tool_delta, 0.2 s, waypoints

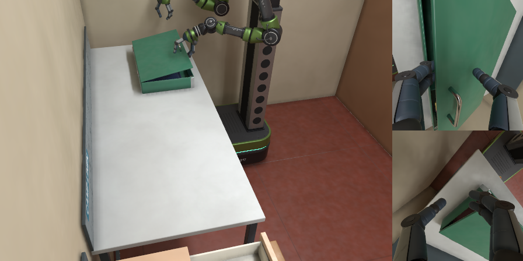R -203 961 2307, 0 100 0, 88 0 -47, 42, tips 0 -31 146, 12 29 147, -12 29 147. L -81 1008 1885, -50 86 -12, -83 -51 -21, 57, tips 0 38 146, 12 -36 146, -12 -36 146. Base. Camera 1953, 0 65 76, 100 -1 0

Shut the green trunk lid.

R500500500500500500501t500499500i500500500m500500500 L500498504503500500507t500504500i500496500m500496500 B500500500
